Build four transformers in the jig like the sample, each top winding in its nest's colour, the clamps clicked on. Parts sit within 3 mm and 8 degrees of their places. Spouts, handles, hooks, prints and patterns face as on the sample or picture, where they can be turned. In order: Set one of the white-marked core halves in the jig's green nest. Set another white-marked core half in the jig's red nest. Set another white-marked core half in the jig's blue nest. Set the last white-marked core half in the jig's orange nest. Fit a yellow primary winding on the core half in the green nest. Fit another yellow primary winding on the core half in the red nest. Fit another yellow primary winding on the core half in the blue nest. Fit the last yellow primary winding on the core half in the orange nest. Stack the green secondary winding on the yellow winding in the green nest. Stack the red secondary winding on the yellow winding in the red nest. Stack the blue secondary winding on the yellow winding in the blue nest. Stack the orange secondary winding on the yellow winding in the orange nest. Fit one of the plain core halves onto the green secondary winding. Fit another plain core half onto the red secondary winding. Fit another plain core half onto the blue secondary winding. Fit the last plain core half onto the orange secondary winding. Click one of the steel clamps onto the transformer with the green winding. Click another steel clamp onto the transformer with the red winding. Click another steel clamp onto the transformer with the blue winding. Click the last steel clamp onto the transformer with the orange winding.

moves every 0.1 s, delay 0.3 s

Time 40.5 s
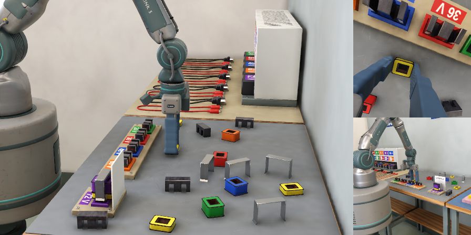C517 R498621566500600500507500600043e447475570

R499486501
R499478502500496500500
R497476503500489500500
R495478506500483500500
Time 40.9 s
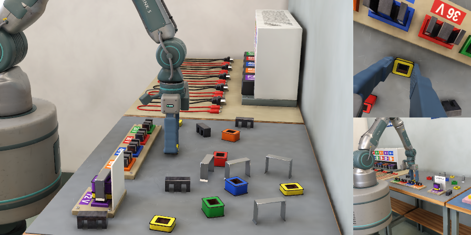C517 R498619566500600500507500600043e446474570

R492481509500480500500
R490485512499480500500
R489488513499480500500
R488491515500480501500
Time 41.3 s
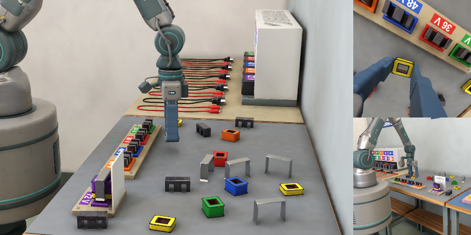C517 R497611568500600500487500599043e440469572

R488492515500480501500
R486495516500480501500
R487496516500480500500
R487497516500481500500
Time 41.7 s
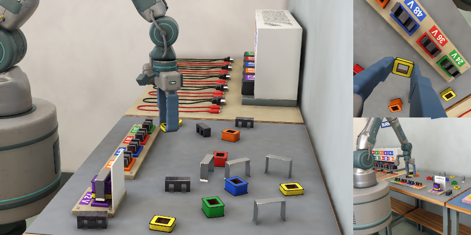C517 R492607573500600500460500592043e435466575

R487498516500481500500
R487498516500480500500
R487498516501480500500
R486499516501480500500
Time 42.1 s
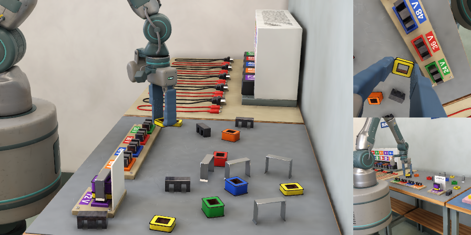C517 R487606579500600500436500577043e432464578

R486500516500480500500
R487500516500480500500
R487499516500480500500
R487500516500481500500
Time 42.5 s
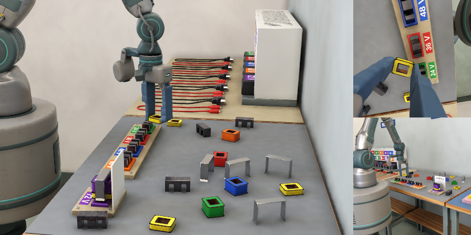C517 R482606586500600500417500556043e429463580

R487501515500481500500
R488502514500482500500
R490502512500485500500
R492503509500489500500
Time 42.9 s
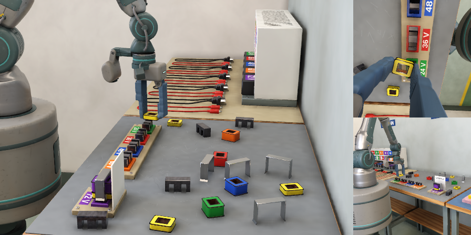C517 R477607592500600500405500532043e426462583

R494504506500493500500
R496504504500496500500
hold
hold
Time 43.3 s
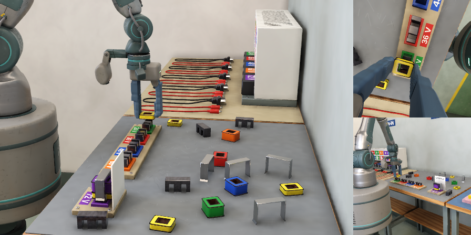C517 R474609596500600500401500515043e426462585

hold
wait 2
R500502500
R500505500
R500508499
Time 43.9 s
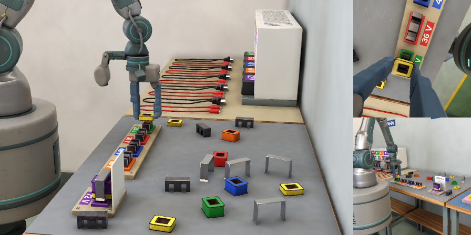C517 R474609596500600500401500514043e427462586

R499509499
R499510500
R499509500
R499506500
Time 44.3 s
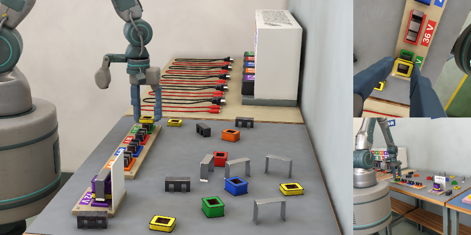C517 R474613596500600500401500514043e430464586

R499504500
hold
hold
hold
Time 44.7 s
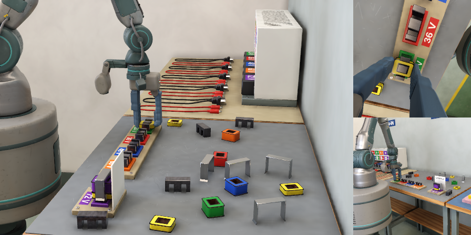C517 R474616596500600500401500514043e433466587

R499499500500500500510
hold
hold
hold
hold
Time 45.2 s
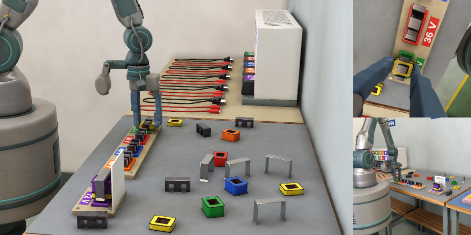C517 R474616596500600500401500514050e433466587

R498497500
R497491500
R498483500
R506479508500501500503
R521480524500502500500
R533487538500503500500
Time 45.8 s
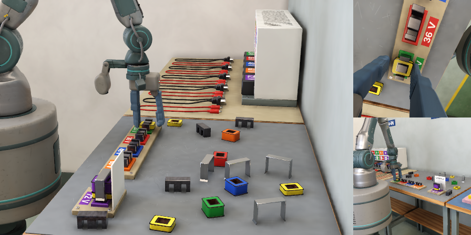C517 R474614596500600500401500514053e430464587

R538495544500503500500
R534504540501503500500
R528511533501503500500
R518515522
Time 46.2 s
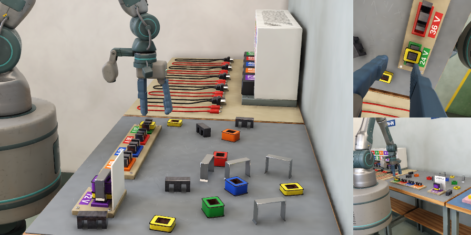C517 R481608605500600500401500516056e429464590

R509514511
R503510503501501499500
hold
hold
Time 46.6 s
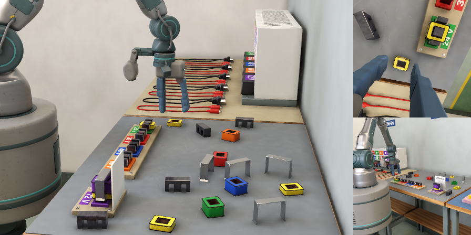C517 R493613619499600499402499520056e439472598

hold
hold
hold
hold
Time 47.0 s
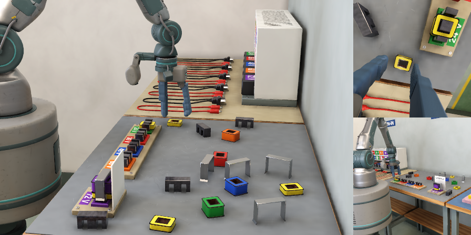C517 R493614619500600500402500521056e440473599

hold
R499499499
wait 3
R500506499
R500514498
R500517499
R499513499500500500491
R500506499
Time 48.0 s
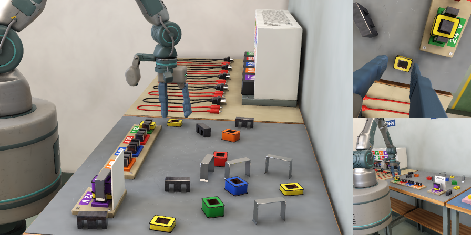C517 R493616619500600500402500521056e441473599

R501502499
hold
hold
hold
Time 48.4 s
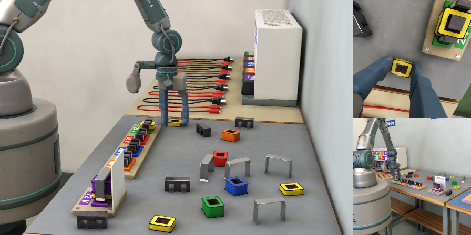C517 R494621619500600500402500521047e445477600

R499499499500500500490
hold
hold
hold
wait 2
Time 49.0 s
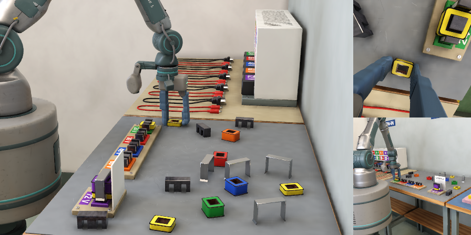C517 R494621619500600500402500521043e445477600

R499494500500500500493
R499485500500500500504
R496474493500499500500
R490466482
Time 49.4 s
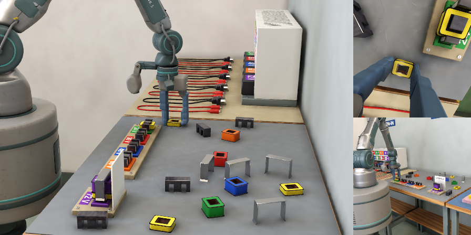C517 R494621619500600500402500521043e445477600

R482467468500498500500
R477476457500498500500
R474487450499498500500
R473494447499498500500
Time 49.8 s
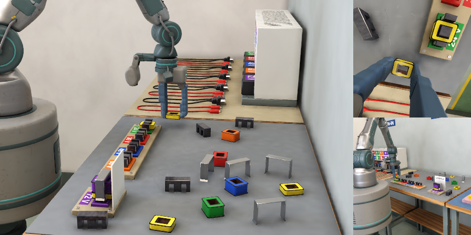C517 R493613616500600500402500520043e439471596

R472498448499498500500
R472500448499498500500
R474501453499498500500
R478503459499498500500
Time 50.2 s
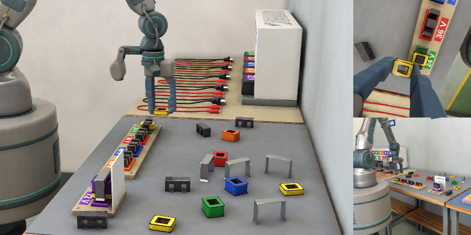C517 R483606597500600501401500517043e429464586

R484505470
R490507482
R495505492
R498502497499499500500
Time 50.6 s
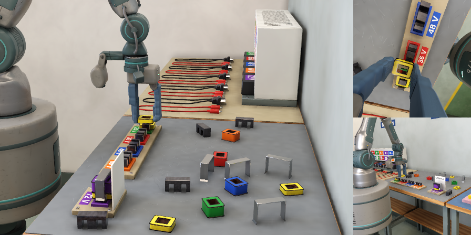C517 R473607577501600501401500514043e424461575

hold
hold
R499499501
hold
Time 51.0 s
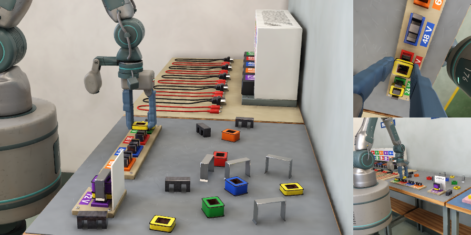C517 R471609574500600500401500514043e425461575

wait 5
R499502500
R499505500500501500500
R499509500
R500510500
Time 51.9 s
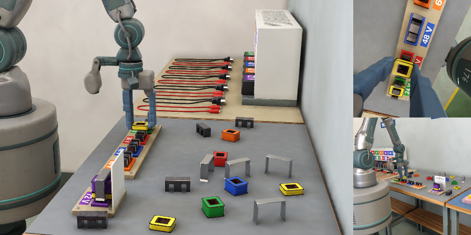C517 R471609574500600500401500513043e425461575

R499510500
R499510500
R499507500
R499504500
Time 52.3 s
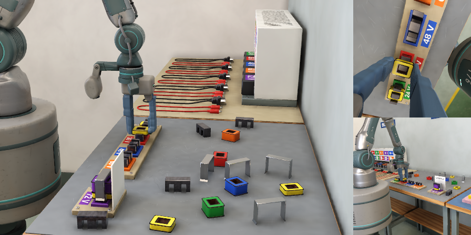C517 R471613574500600500401500514043e428463575

hold
hold
R499500500500500500510
hold
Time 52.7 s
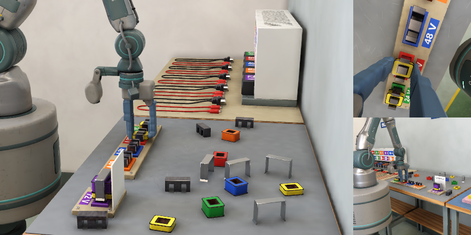C517 R471616573500600500401500514043e432464575

hold
hold
hold
hold
R499498501
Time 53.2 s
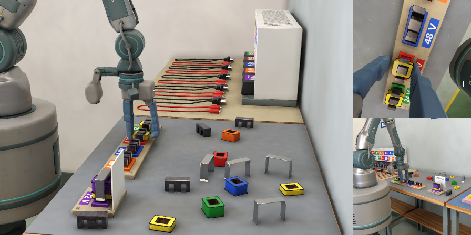C517 R471616573500600500401500514053e432465574

R498496501
R497491501
R497484500
R505478494500499500503
R518475483500498500500
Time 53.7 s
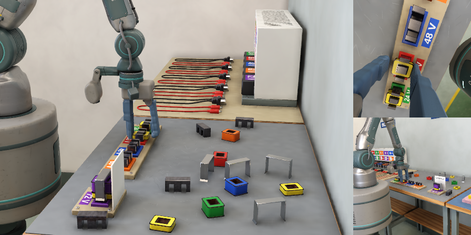C517 R471615574500600500401500514053e431464575

R531479472500497500500
R538486465500496500500
R541493463500495500500
R542497462499495500500
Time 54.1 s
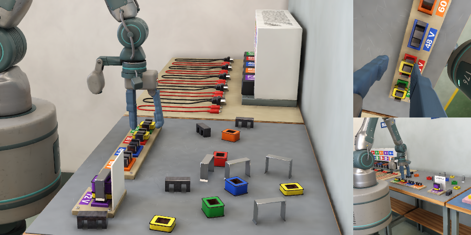C517 R477606568500600500401500512056e426462572

R542498462499496500500
R542499462499496499500
R542499463499496499500
R541499463499495499500
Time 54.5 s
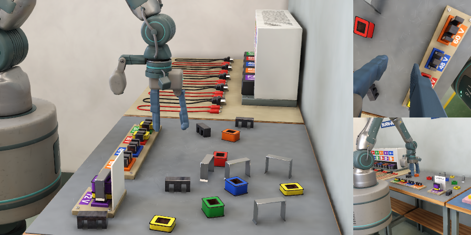C517 R494605553499600501400499505056e435467565

R542498463499495499500
R541498463499496499500
R542499463499496499500
R541499463499496499500
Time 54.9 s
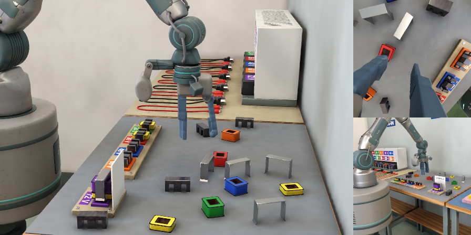C517 R512605538499600501400499499056e445475557

R542499463499495499500
R541498463499495499500
R542498463500496499500
R541499463500496499500
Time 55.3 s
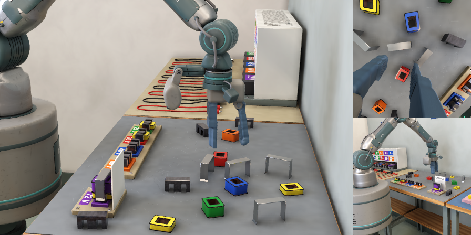C517 R527605525499600500400499494056e452483552

R541502463499496499500
R541505464499496499500
R535511469499496499500
R526518477499497499500
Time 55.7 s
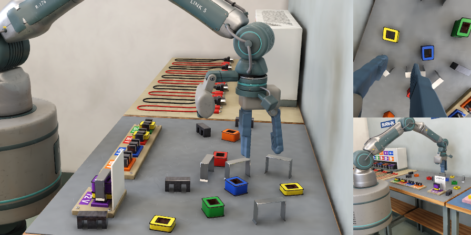C517 R546605508499600501401499486056e465504542

R516519487499498499500
R507514494
R501508499
R499502500
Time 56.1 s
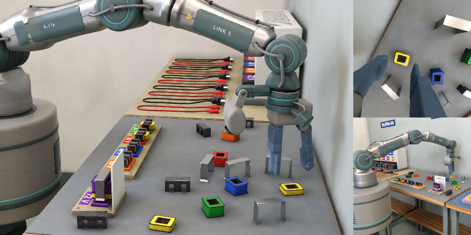C517 R558612499499600500402499482056e473528536

hold
hold
R498499501
hold
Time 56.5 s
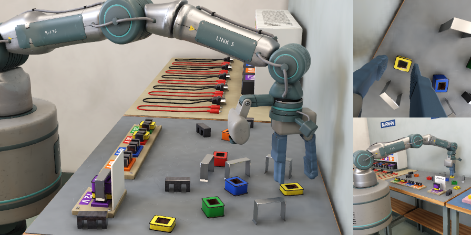C517 R559614498500600500402500482056e473530536

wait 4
R497498503
hold
hold
hold
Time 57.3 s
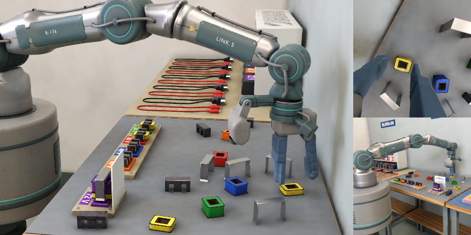C517 R559615498500600500402500482056e473530536

R498506502
R498513503
R498517503
R498513502500500500491
R499507501
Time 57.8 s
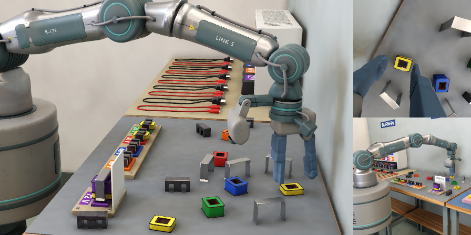C517 R558616499500600500402500482056e473530536

R500501501
hold
hold
hold
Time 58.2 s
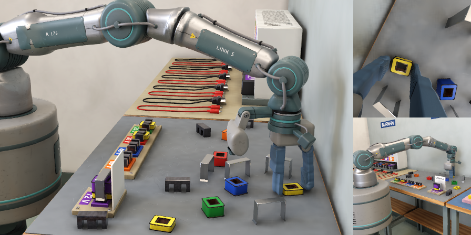C517 R558621499499600500402499482047e474532536

R498498501500500499490
hold
hold
hold
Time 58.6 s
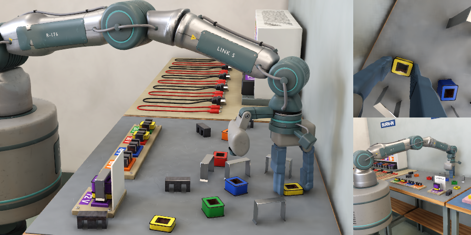C517 R559621499500600500402500482044e474533536

R499493501500500500493
R499485501500500500504
R493474504500501500500
R482465511500502500500
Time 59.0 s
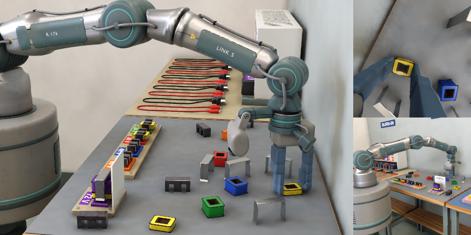C517 R559621499500600500402500482043e474532536

R469465518500504500500
R458474525500504500500
R452486529500505501500
R450493530500505501500
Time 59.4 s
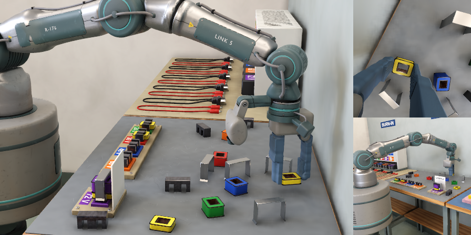C517 R555611501500600500401500484043e469515538

R449497530500505501500
R449499530501504501500
R449499530501505501500
R450499530501505501500
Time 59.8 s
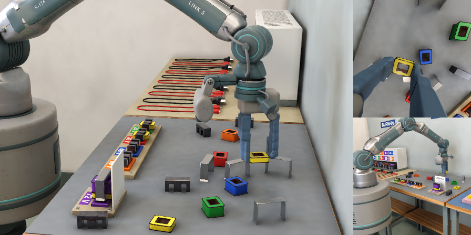C517 R537606512501600499400501491043e458492545

R450499530500505501500
R450499530500505501500
R450498530500505501500
R450498530501505500500
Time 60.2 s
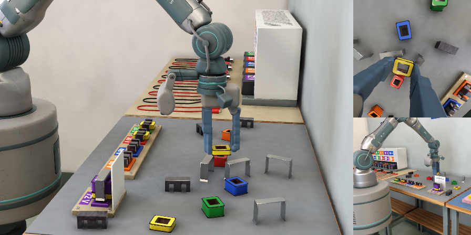C517 R517606523501600500400501497043e447479551

R450499530501504500500
R450499530501504501500
R451499529500505501500
R452500529500505501500
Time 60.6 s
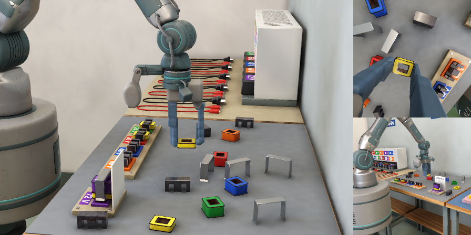C517 R497606535501600500400501504043e435469557

R455501526501504501500
R462503523501503501500
R473504516
R484506510500502500500
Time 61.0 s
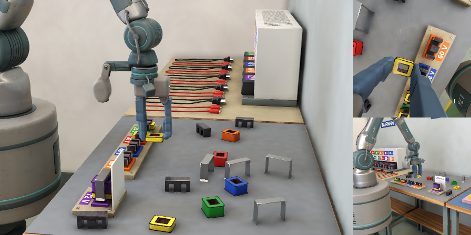C517 R478607546500600499401501511043e425462563

R492504505
hold
R498499501
hold
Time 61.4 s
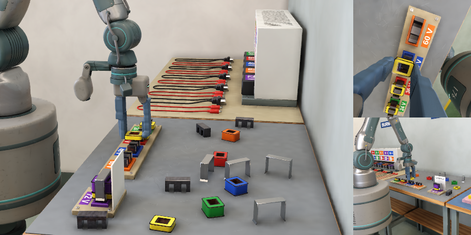C517 R468608551500600500401500513043e423461564

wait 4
R500499500
hold
R500499500
hold
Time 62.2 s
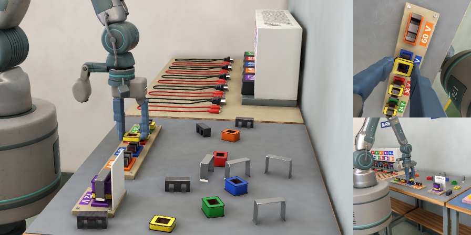C517 R467609552500600500401500514043e423461564

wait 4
R500502502
R500505504
R500508503
R499509502
